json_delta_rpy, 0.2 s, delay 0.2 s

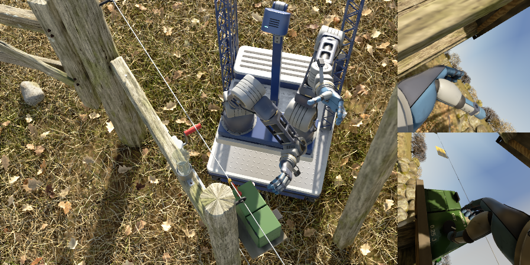R 601 103 889, 82 -54 -17, 46 46 76, 51, tips 12 7 104, 17 71 105, 3 71 105, -11 71 102. L 494 226 1357, 83 -33 45, -33 -94 -8, 81, tips 13 10 103, 18 -89 104, 3 -89 105, -11 -90 102. Camera 1373 213 2888, -42 -20 -89, -27 96 -9

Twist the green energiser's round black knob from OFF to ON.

{"right": {"position": {"x": -22.4, "y": 10.6, "z": 9.8}, "rotation": {"roll": -2.5, "pitch": 4.5, "yaw": 1.1}, "grip": 0.62}}
